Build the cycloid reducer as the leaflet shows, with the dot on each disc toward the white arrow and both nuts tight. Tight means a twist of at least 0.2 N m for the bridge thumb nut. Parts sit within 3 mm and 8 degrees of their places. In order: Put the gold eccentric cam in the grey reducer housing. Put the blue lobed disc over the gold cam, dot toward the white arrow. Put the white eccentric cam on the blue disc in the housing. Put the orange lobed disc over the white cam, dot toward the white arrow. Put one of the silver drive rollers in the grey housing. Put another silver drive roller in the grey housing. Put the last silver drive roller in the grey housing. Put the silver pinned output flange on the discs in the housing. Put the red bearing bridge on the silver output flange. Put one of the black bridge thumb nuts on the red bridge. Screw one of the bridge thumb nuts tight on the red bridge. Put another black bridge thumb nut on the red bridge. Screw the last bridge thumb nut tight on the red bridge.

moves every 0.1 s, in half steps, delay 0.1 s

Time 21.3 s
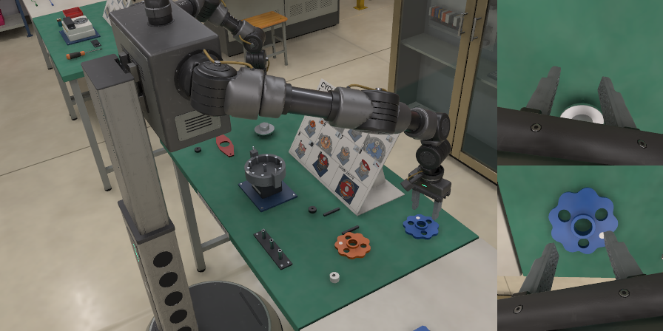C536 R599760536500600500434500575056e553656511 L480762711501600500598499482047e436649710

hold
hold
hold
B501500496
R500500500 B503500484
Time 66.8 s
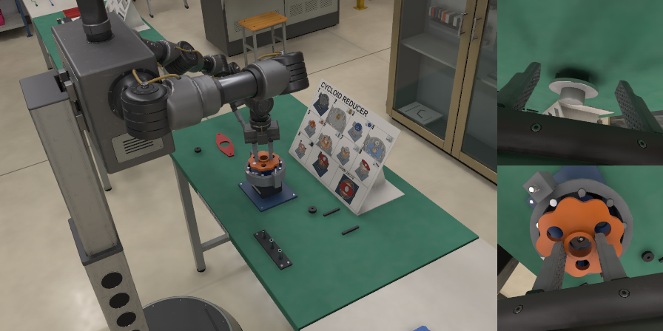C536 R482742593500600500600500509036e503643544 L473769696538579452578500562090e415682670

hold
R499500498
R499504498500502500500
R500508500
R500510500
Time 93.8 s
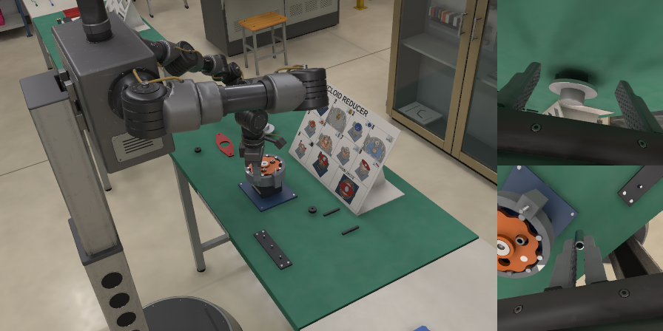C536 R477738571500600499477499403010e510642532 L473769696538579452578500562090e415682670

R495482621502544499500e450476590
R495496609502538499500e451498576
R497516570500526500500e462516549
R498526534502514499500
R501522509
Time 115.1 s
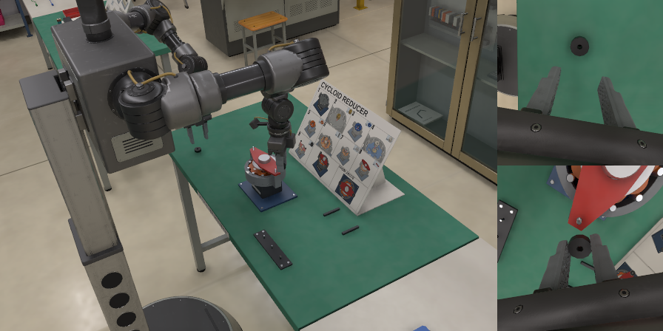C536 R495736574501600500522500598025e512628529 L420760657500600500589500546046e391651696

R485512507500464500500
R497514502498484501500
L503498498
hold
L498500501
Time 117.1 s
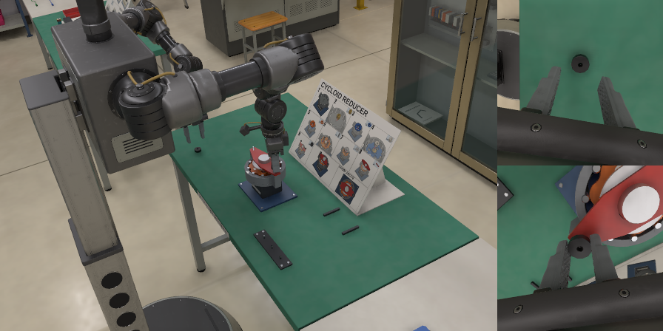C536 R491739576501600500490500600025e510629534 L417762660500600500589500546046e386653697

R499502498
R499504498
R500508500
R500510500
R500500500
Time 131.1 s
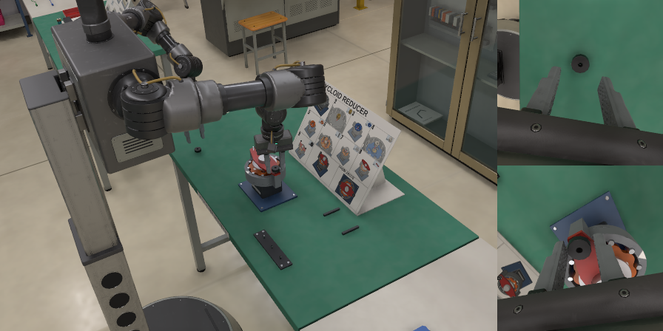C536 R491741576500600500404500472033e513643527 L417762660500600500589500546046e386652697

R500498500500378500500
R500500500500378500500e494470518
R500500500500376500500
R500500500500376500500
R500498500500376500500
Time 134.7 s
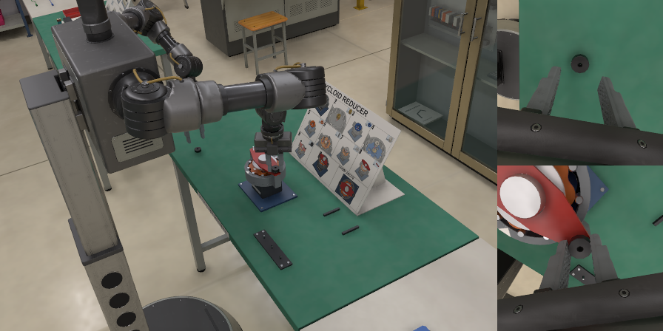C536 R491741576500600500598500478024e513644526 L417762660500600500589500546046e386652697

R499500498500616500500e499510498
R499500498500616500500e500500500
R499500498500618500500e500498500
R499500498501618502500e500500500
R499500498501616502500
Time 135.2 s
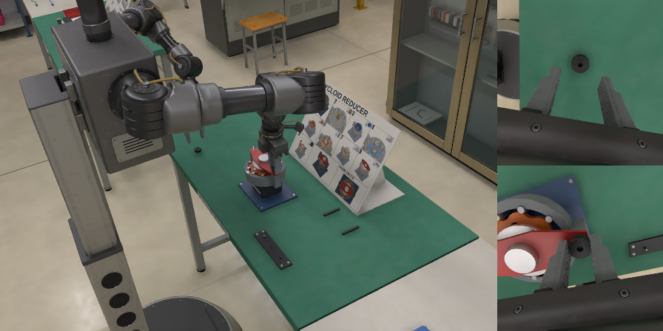C536 R491741576501600500531500405024e513647525 L417762660500600500589500546046e386652697

R499500498501616502500e500502500
R499500498500618500500e500500500
R499500498500618500500e500500500
R499500498500618500500e500500500
R499500498500618500500e501502497
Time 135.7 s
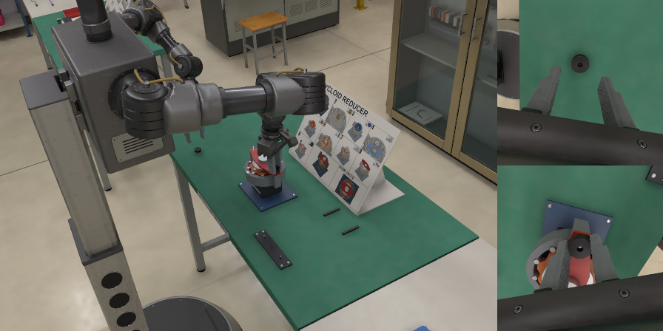C536 R491741576500600500435500424024e513647525 L417762660500600500589500546046e386652697

R499500498500616500500e501492502
R499500498500616500500
R499500498500616500500e501504497
R499500498500618500500e500500500
R499500498500618500500
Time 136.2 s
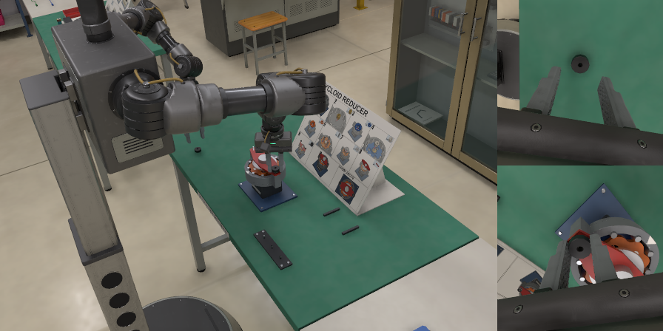C536 R491741576500600500401500517024e513647525 L417762660500600500589500546046e386652697

R499500498500592500500
R499500498500548500500
hold
hold
hold
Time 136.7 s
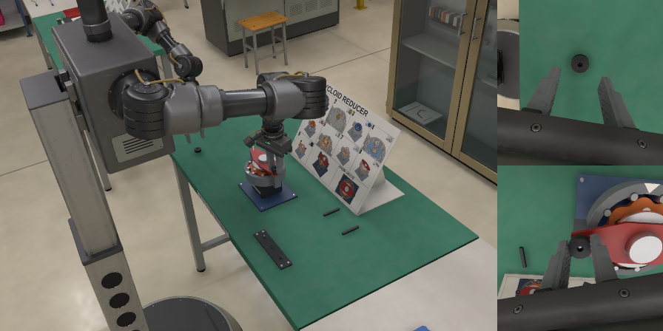C536 R491741576500600500430500572024e513649524 L417762660500600500589500546046e386652697

R499500498500500500514
R499500498500500500509
hold
hold
hold
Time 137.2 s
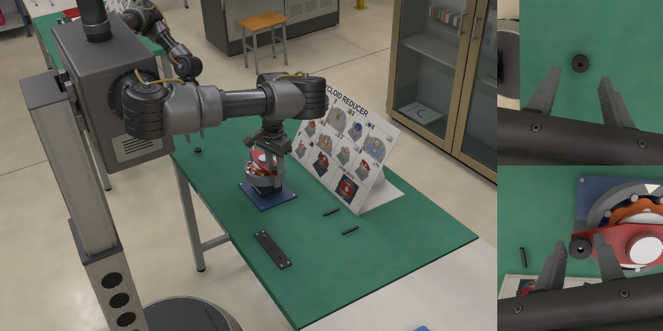C536 R491741576500600500431500572033e513649524 L417761660500600500589500546046e386652697

hold
R500500500500474500500e500488504
R500500500500428500500
R500500500500392500500
R500500500500380500500e501474509
R501498502502378499500
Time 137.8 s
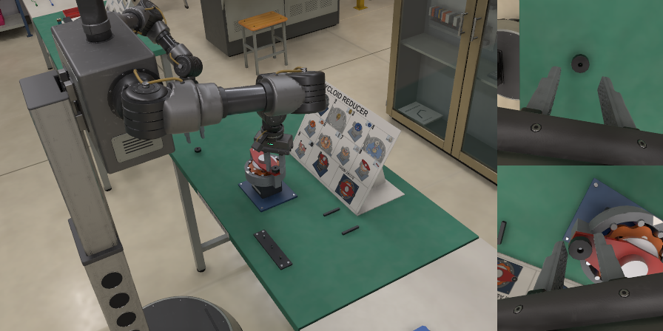C536 R491742576500600500404500527033e513647525 L417762660500600500589500546046e386652697

R500498500500376500500
R500500500500376500500e496472517
R500500500500378500500
R500498500500378500500
R499500498500378500500e494470518
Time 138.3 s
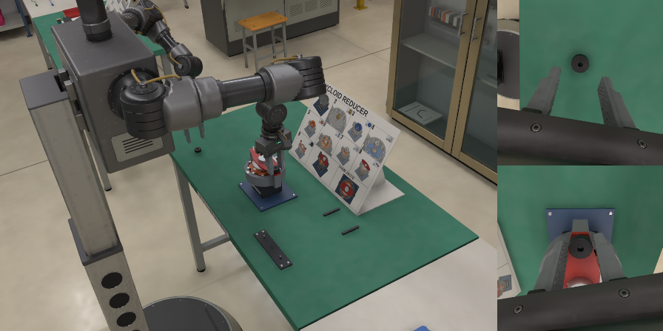C536 R491741576500600500430500428033e512639529 L417761660500600500589500546046e386652697

R500500500500376500500
R500500500500378500500
R500498500500378500500e496486505
R499500498500378500500
R500500500500378500500e502502496 Le502500499
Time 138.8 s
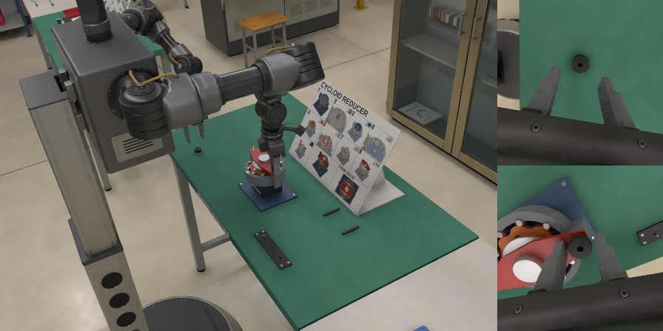C536 R491741576500600500530500405033e511633532 L417762660500600500589500546046e386652697

R500498500500378500500
R502500499501378502500e501502494
R502500499500376500500e500496500 Le500500500
R499502498500378500500e501506497
R498500501500378500500e499504498
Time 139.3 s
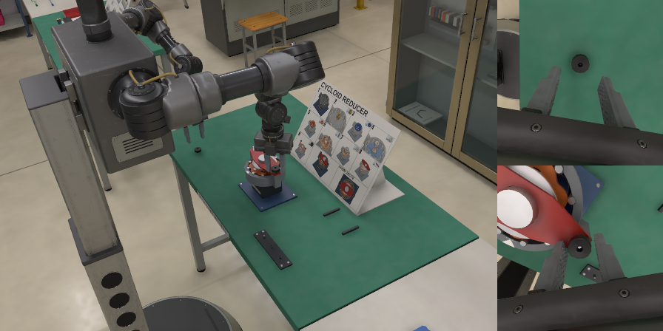C536 R491741576500600500598500482033e511633532 L417762660500600500589500546046e386652697

R500500500500378500500e502504496 Le497502499
R500498500500376500500e500500500
R500498500500378500500e501500497 Le497502499
R500500500500378500500e500498500 Le500500500
R500500500500400500500e501502497
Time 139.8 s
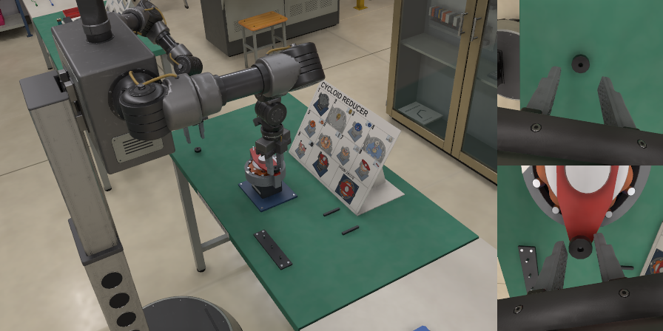C536 R491741576500600500563500578033e511633532 L417761660500600500589500546046e386653697

R499500498500438500500
R500500500500470500466
R502500499
hold
hold
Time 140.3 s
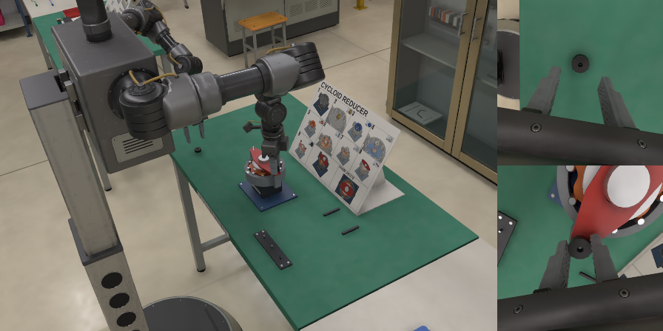C536 R491741576500600500527500596025e511633532 L417762660500600500589500546046e386652697

R500500500500528500500
R500500500500574500500
R500500500500612500500
R500500500501624502500
R500500500501626502500
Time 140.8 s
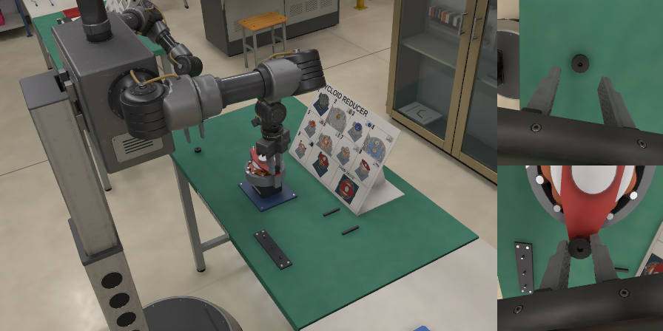C536 R491742576500600500574500568025e512636530 L417762660500600500589500546046e386652697

R500500500500626500500
R499500498500626500500
R499500498500628500500
R499500498500626500500
R499500498500628500500e501520490
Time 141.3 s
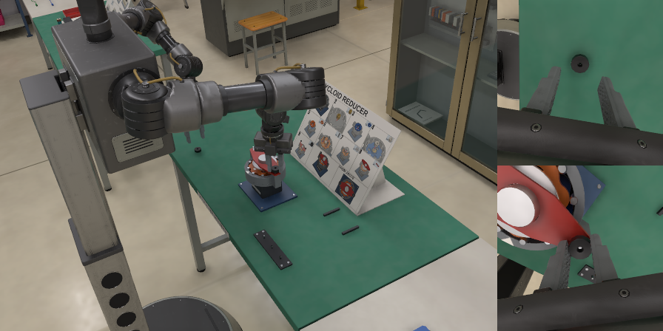C536 R491742576500600500593500464025e513645526 L417762660500600500589500546046e386652697

R499500498500628500500e501504497
R499500498500626500500
R500500500500626500500e501500497
R500500500500628500500e500498500
R500500500500628500500e500498500
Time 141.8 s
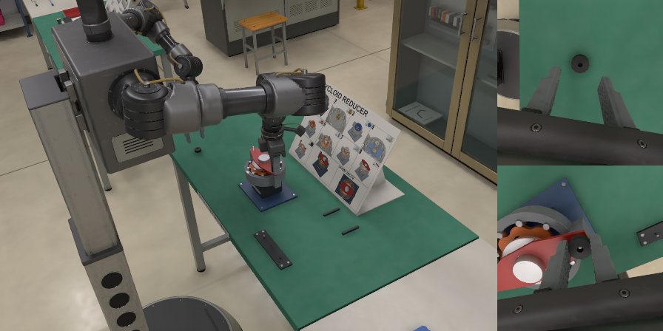C536 R491742576500600500498500400025e513647525 L417761660500600500589500546046e386652697

R500500500500628500500e500500500
R500500500500626500500e500500500
R500500500500628500500e501492502
R500500500500628500500
R500500500500628500500e500500500
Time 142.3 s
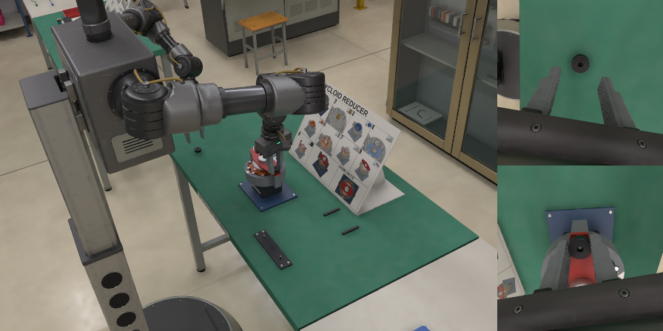C536 R491742576500600500409500458025e513647525 L417762660500600500589500546046e386653697

R500500500500628500500e500500500
R500500500500628500500e499496503
R500500500500600500500e499498503
R500500500500552500500
R500500500500516500500
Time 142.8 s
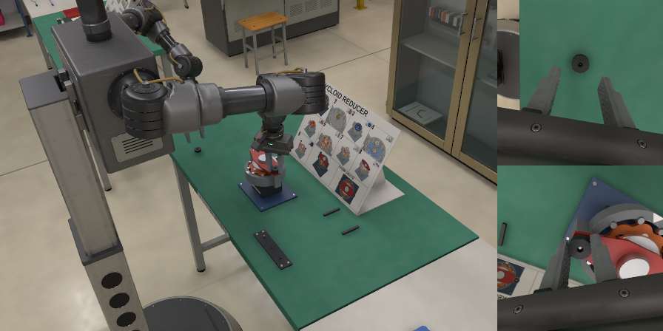C536 R491742576500600500410500543025e513647525 L417762660500600500589500546046e386652697

hold
hold
R500500500500500500514
R500500500500500500508
hold
hold
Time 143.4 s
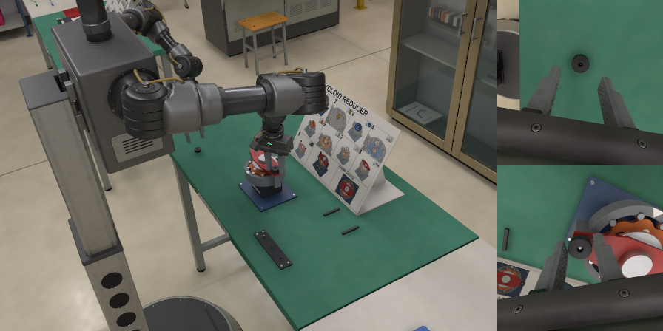C536 R491742576500600500411500546038e513647525 L417762660500600500589500546046e386652697

R500498500500474500500
R500498500500428500500e499482510
R500500500500392500500
R499500498500380500500
R499500498500378500500e499470513
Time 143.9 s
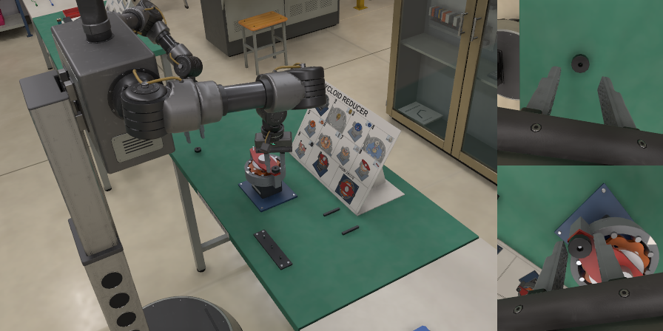C536 R491742576500600500400500495033e513644526 L417762660500600500589500546046e386652697

R502498499500378500500
R500500500500378500500
R500500500500378500500e495470515
R500500500500378500500
R500498500500378500500
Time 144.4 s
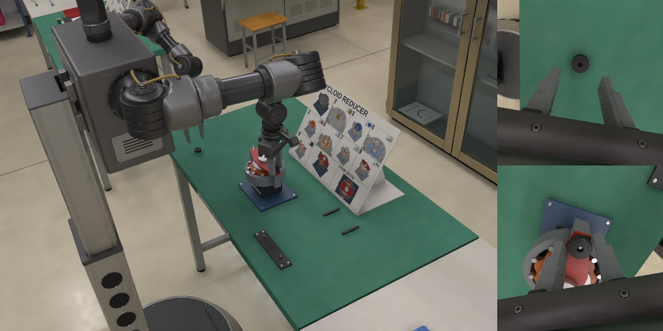C536 R492742576500600500457500410033e512637530 L417761660500600500589500546046e386652697

R499500498500378500500e497486507 Le498500501
R499500498500378500500
R500500500501378502500e500498500
R501498502501378502500e501498497 Le502502499
R502500499500378500500e503506493 Le502500499
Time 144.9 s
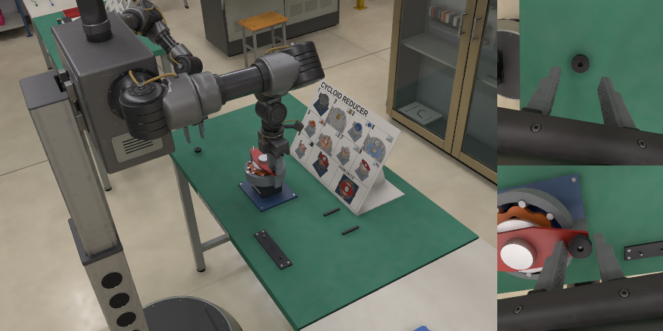C536 R491742576500600500559500419033e511633533 L417762660500600500589500546046e386653697

R502498499502378499500
R499500498500378500500e501504497 Le502500499
R500498500500378500500
R500502500500378500500e501504497 Le500500500
R500500500500378500500
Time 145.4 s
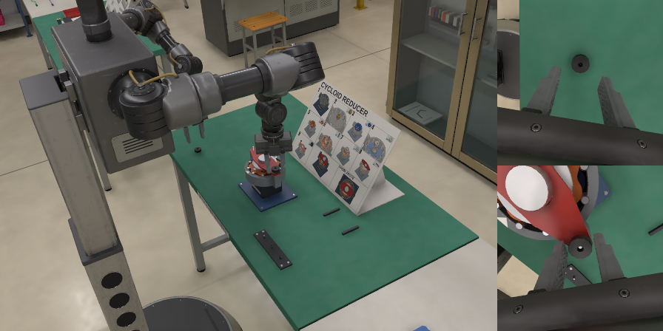C536 R492741576500600500599500514033e511633532 L417762660500600500589500546046e386652697

R499500498500378500500e501504497
R500498500500378500500
R499500498501378502500e502504496
R500500500500376500500
R500502500500398500500
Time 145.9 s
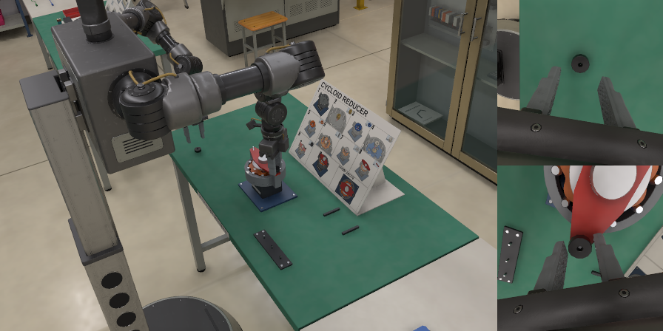C536 R491741576500600500535500594033e511633533 L417761660500600500589500546046e386652697

R500500500500438500500
R500498500500472500467
hold
hold
hold
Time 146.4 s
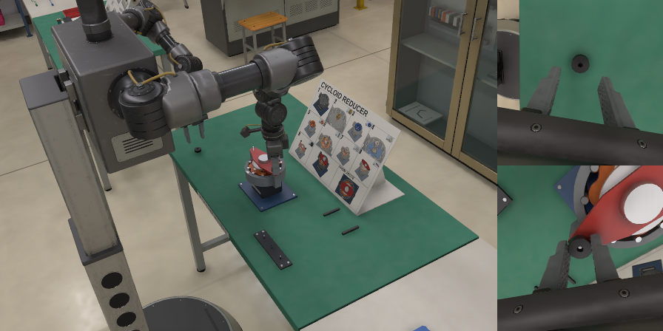C536 R491742576500600500495500600026e510631534 L417762660500600500589500546046e386652697

R500500500500526500500
R500500500500572500500
R500500500500608500500
R500500500500622500500
R500500500500624500500
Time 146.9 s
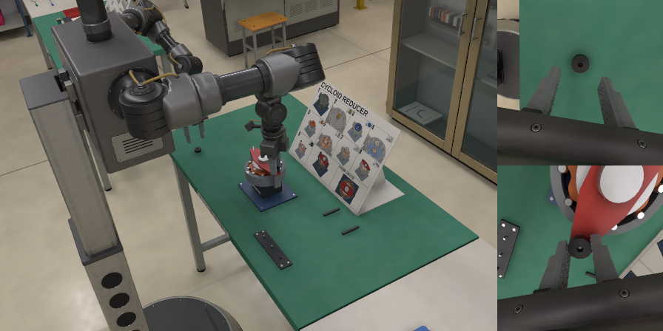C536 R491742576500600500546500589026e511634532 L417762660500600500589500546046e386652697

R500500500500622500500
R500500500500624500500
R500500500500624500500
R500500500500622500500
R500500500500622500500
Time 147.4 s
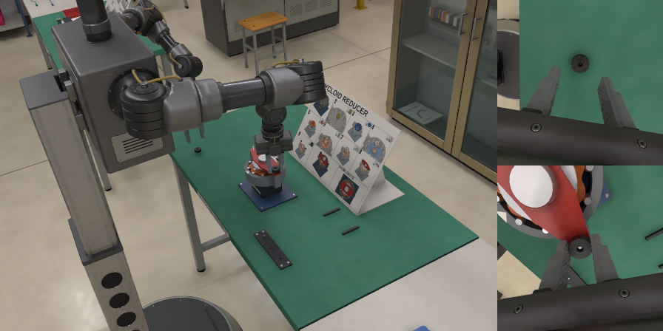C536 R491742576500600500600500500026e512642528 L417761660500600500589500546046e386652697

R500500500500622500500
R500500500500622500500e501520490
R500500500500624500500e501504497
R500500500500624500500e500500500
R500500500500624500500e500498500
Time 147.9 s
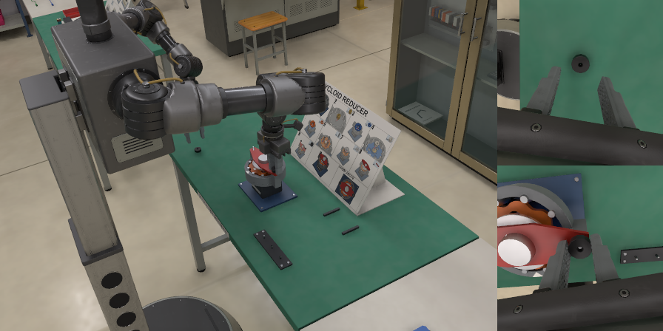C536 R491742576500600500548500412026e513647525 L417761660500600500589500546046e386652697

R500500500500624500500e500500500
R500500500500622500500e500502500
R500500500500622500500e500500500
R500500500500624500500
R500500500500622500500e499498503
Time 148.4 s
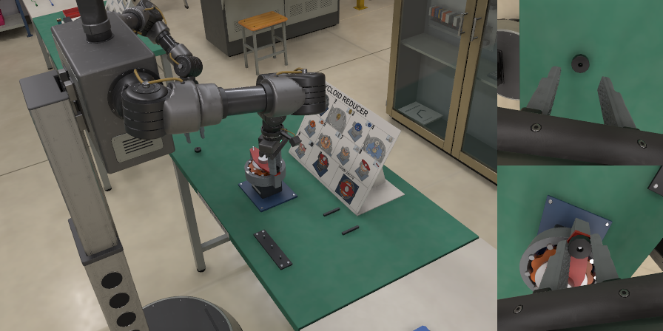C536 R491742576500600500445500417026e513647525 L417761660500600500589500546046e386652697

R500500500500612500500e501492502
R500500500500590500500
R500500500500564500500
R500500500500546500500
R500500500500534500500e500490504
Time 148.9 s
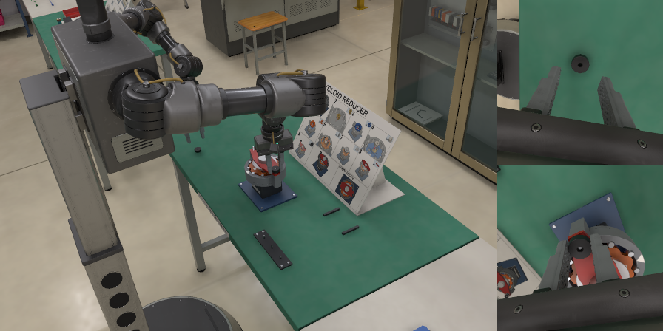C536 R491742576500600500401500483026e513648525 L417761660500600500589500546046e386652697

R500500500500524500500
R500500500500516500500
hold
hold
hold
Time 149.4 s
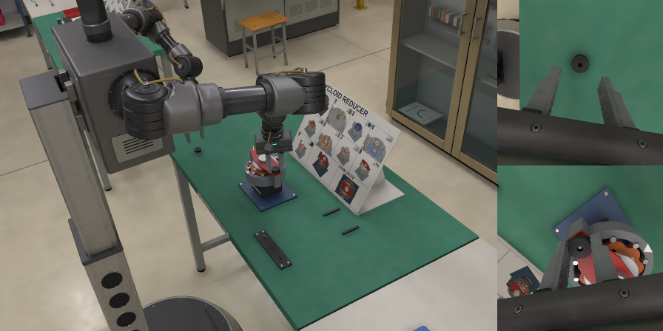C536 R491742576500600500400500494025e513647525 L417762660500600500589500546046e386653697

L500512500
L500526500
L500544500
L500554500
L499550498
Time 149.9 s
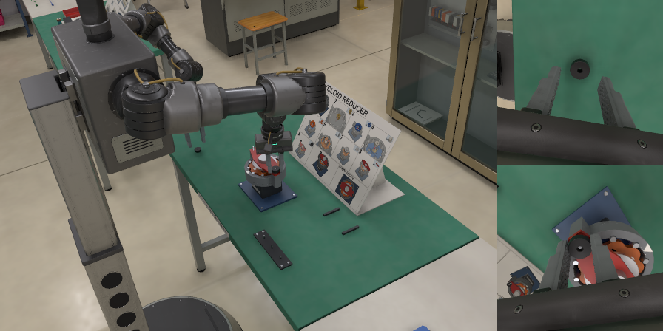C536 R491742576500600500400500495025e513647525 L417768660500600500589500546046e386656696

L499536498
L500518500
R499500498500502500515 L500506500500500500460
R499500498500502500509 L500500500500500500460
L500500500500500500460
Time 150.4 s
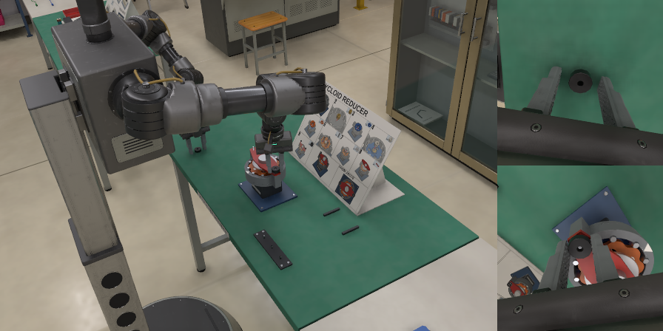C536 R491742576500600500400500495034e513647525 L417775660500600500589500546038e388661694

L500500500500500500469
hold
hold
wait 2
R500480500e502478503 L500478500
R503458498 L502456496500498500500
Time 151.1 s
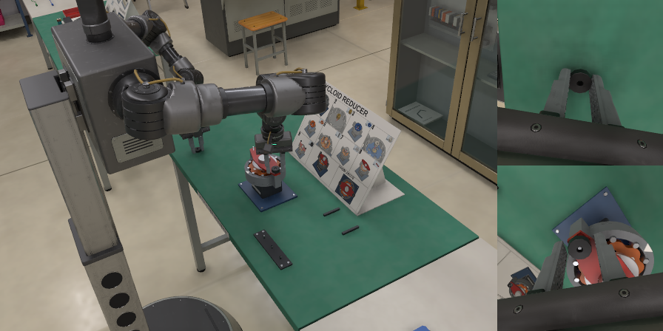C536 R491741576500600500400500496034e513646525 L417773660500600500589500546024e387660694

R509444485e511448488 L519434481500488500500
R515448464e517440471 L538426462500476500500
R533464432e524450440 L568424439500464500500
R545484410e528472412 L588432419501454502500
R544498416 L603440408501446502500e635482451
